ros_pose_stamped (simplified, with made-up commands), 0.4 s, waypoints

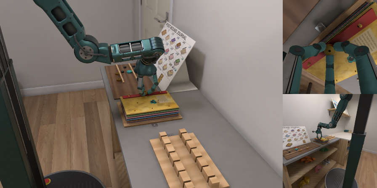R 476 24 75, -1 -1 -100, 30 -95 1, 18, tips 0 -18 152, 15 9 151, -15 9 152. Base. Camera 212 -948 630, 21 84 -49, 97 -25 0
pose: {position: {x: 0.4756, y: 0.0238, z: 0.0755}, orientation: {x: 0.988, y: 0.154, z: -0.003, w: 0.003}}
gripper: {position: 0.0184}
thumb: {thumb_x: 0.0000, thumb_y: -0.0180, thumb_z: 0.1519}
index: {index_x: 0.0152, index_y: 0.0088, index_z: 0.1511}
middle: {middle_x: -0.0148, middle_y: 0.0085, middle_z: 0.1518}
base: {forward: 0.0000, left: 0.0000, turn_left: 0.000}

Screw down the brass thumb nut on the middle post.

pose: {position: {x: 0.4751, y: 0.0228, z: 0.0762}, orientation: {x: 0.950, y: -0.313, z: 0.001, w: 0.005}}
gripper: {position: 0.0034}
thumb: {thumb_x: 0.0000, thumb_y: -0.0062, thumb_z: 0.1464}
index: {index_x: 0.0024, index_y: 0.0014, index_z: 0.1441}
middle: {middle_x: 0.0003, middle_y: 0.0000, middle_z: 0.1432}
